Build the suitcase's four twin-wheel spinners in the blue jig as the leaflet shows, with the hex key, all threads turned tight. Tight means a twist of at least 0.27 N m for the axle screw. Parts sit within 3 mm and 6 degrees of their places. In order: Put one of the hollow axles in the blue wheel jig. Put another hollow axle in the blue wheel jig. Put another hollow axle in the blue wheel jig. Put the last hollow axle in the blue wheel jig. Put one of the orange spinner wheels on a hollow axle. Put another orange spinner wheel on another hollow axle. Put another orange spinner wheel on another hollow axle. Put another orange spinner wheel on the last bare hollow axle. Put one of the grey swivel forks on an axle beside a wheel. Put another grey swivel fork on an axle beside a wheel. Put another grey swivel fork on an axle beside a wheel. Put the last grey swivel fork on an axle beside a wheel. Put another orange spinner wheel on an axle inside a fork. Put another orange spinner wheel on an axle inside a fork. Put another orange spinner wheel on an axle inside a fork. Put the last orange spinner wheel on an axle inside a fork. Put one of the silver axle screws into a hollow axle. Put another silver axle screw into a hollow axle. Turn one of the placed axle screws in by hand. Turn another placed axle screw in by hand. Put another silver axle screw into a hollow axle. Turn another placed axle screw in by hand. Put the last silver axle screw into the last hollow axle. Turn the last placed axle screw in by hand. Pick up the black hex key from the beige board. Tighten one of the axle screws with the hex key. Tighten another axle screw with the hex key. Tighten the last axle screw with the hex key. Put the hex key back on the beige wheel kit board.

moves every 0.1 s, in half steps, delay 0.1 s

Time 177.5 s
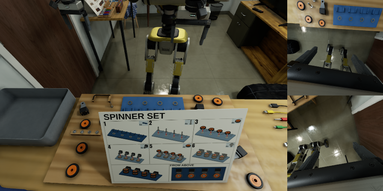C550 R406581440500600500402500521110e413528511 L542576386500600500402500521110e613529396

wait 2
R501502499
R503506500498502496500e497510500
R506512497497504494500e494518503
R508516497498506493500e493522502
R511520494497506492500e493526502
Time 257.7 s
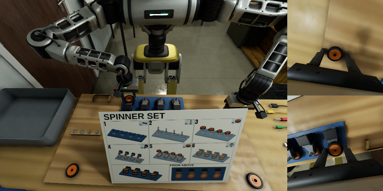C550 R475633354500600500400500504050e406559364 L599644335501600500400501504064e637556386

L500500500501500501460
L500500500500500500460
L500500500499502499490
R500498500 L493498502500500500490
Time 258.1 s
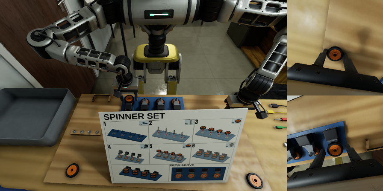C550 R475633354500600500400500504065e406559364 L599644335500600500400500504049e637556386

R500494500 L482494505500500500490
R499480499 L461484510
R496466496 L436476517
R488458481 L410468523
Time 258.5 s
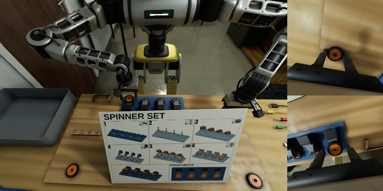C550 R475632354500600500400500504065e406558364 L596643335500600500400500504049e637556385

R474462457 L394462530e477494451
R456476432497500500500 L385458530501500501500e468490438
R441494410494500500500 L382456530
R432506394494500500500e485492516 L382458533
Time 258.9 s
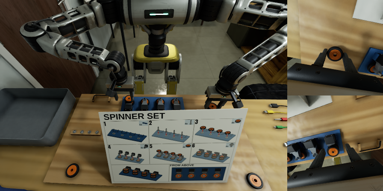C550 R469624345500600499400500504065e402553367 L573634341500600500400500504049e632555375

R428510387493500502500 L382458533
R428514387492500500500 L388464530
R428518387492500500500 L396472529
R426516385493500502500 L415488525
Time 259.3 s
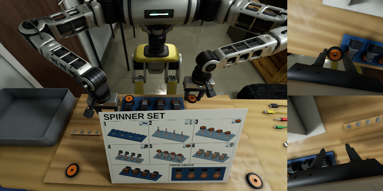C550 R455626322500600494400500504065e400553369 L549626348501600500400501504049e618553358

R428514387493500502500 L441506516
R428514387492500500500e531508469 L466518507
R429514385492500500500 L486520503
R432514391493500502500 L496516502
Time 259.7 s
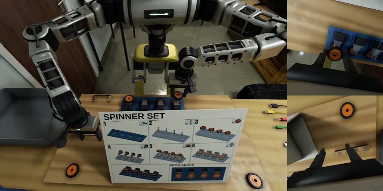C550 R439629298500599490400500504065e405556365 L535626352501600500400501504049e605555349

R441514405494500500500
R453510424494498500500 L501502499
R470508447
R483504468496500502500
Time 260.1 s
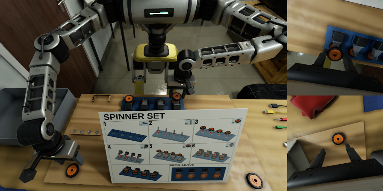C550 R426631278500599486400501504065e418560355 L534628352500600500400500504049e605556348

R494504486
R497502494
hold
hold
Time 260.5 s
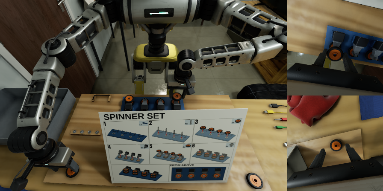C550 R423632274500599485400500504065e423562353 L535628352500600500400500504049e605556348

R500504500
R500508500
R500516500 L501504499
R499524501 L501506499499500499500
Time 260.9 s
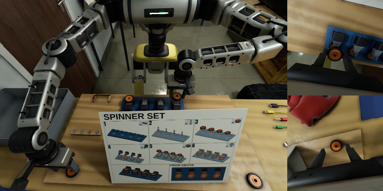C550 R423633274500599485400500504065e423562352 L535628352500600500400500504049e605556348

R497534500 L501512499
R497538500 L500516500
R500534500 L500518500
R500528500 L500518500
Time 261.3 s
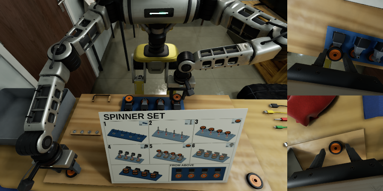C550 R423639274500599485400500504065e427566352 L535630351501600500400501504049e604557348

R500518500 L500514500
R500510500 L500508500
hold
hold
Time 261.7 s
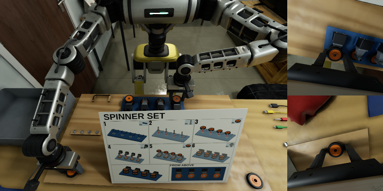C550 R423643274500599485400500504065e429569351 L535633351501600500400501504049e604559348

hold
R500500500499500501460 L500502500500500500515
R500500500499500501460
R500500500500500500460
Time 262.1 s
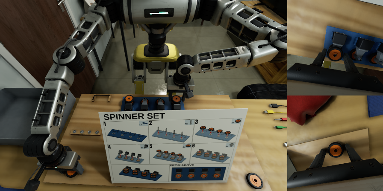C550 R423643274499599484400500504051e429569351 L535633351501600500400501504064e604559348

R500500500500500500490
R503498506500500500490 L500498500
R506496517500500500490 L500494500
R511492532 L500486500
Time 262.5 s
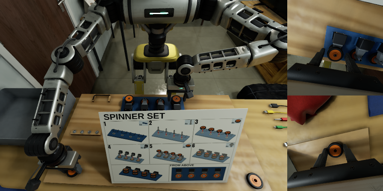C550 R423643274499599484400500504049e427568352 L535633351501600500400501504064e604559348

R519488550 L500478500
R526486563e428472540 L501472499
R537482575 L511468491
R549478586 L525464482499498499500
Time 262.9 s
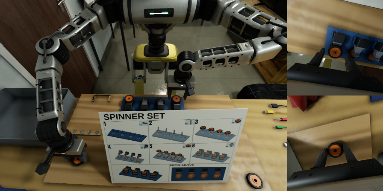C550 R428641285499599483400499504049e413564359 L535628351501600500400501504064e605557349

R560476591 L541466470496496499500
R573474592 L561474455493494499500
R586474590503500500500e481480518 L578486442493494499500
R594474587 L591494434493492499500
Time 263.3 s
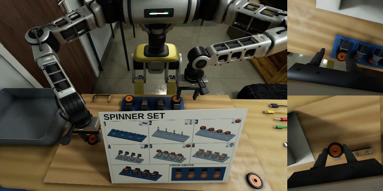C550 R441635305499599483400500504049e402559368 L545622344501600496400501501064e613552354

R595472583 L598496430491492497500
R595474583 L598496430491492497500
R595474583 L596498428490492499500
R594474584e529494469 L596498428490492499500e533490541
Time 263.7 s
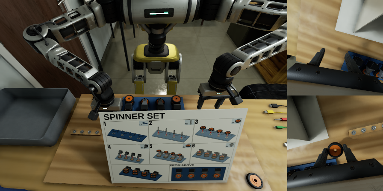C550 R461630323499599484400499504049e402557368 L566621329502600491400502495064e626551366

R594472584 L593498426490492499500
R594474584 L586498422489492498500
R591478579 L576506415489492498500
R583486572 L559512407490492499500
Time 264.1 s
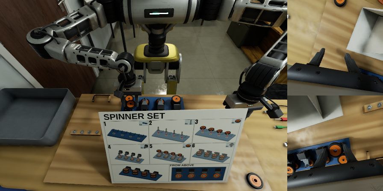C550 R481624341499599484400499504049e410556360 L585621313504599483401502489064e631550373

R567500560 L540518398490492499500
R547516543 L523524390490492499500
R526522524e529514486 L510528386490492499500
R512522511e514508494 L503532385492494500500
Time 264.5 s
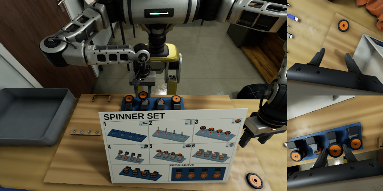C550 R494625352499599484400499504049e423560352 L593625291505597478401501483064e626552366

R503516503 L499530392492494500500
L496526407492494500500
R499502499 L497520429493496499500
L497514453
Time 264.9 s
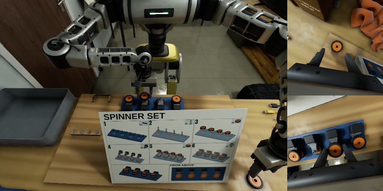C550 R495628353499599485400500504049e425561352 L594631269506596473402500479064e611558352

L496508475
hold
hold
hold
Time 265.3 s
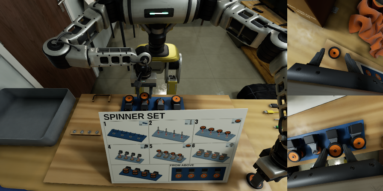C550 R495628353499599485400500504049e425561352 L594632265507596472402500479064e604561348

hold
L499506499
R500502500 L497512500499498501500
R501508499 L497524500
R501514499500502497500 L499534501
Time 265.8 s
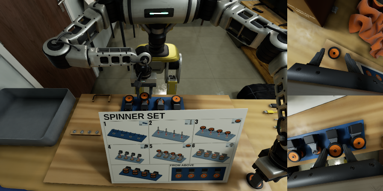C550 R495628353499599485400500504049e425561352 L594634265506596472402500478064e604561348

R500518500 L499540501
R500520500 L500538500
R500518500 L501524499
R500514500 L500514500
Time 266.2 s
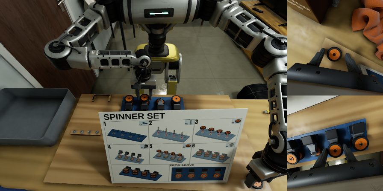C550 R495631352500599485400501505049e424564352 L594641265506596471403500478064e601565348

hold
hold
hold
R500502500500500500515 L500500500500500500460
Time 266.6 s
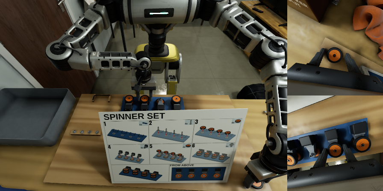C550 R495633352500599484400501505049e424565352 L593643265506596471403500478064e600566348

L500500500500500500460
L500500500500500500460
L500500500500500500490
R500498500 L500496503500500500490
R500496500 L502490507500500500490
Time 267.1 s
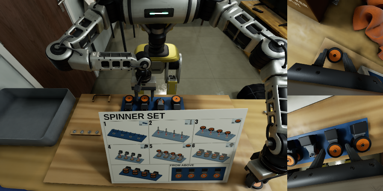C550 R495633352500599484400501505064e424565352 L593643265506596471403500478049e600567348

R500492500 L504478520500502500500
R500486500 L507468539500504500500
R500476500 L512460566500506500500
R500466500 L513458589500506500500
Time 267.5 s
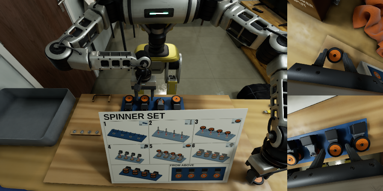C550 R495632352500599484400501505064e424564352 L594639269506595471402500479049e608563351

R497462497501496501500 L505460603501506501500e583458569
R488462492500488503500 L489468609501506501500
R478466485502480504500 L470474612503506500500
R469476477503470506500e465466514 L455480611503504500500
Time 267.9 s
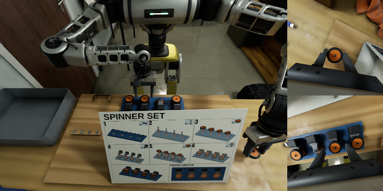C550 R494624352500599485400500501064e423560352 L595631290505595470401500484049e626554366

R456490468504460504500e454472526 L442484607
R445502460505448507500e449478532 L435486606501502501500
R436512454506440508500 L427488602501504501500
R433516452506434508500 L420490592501506499500
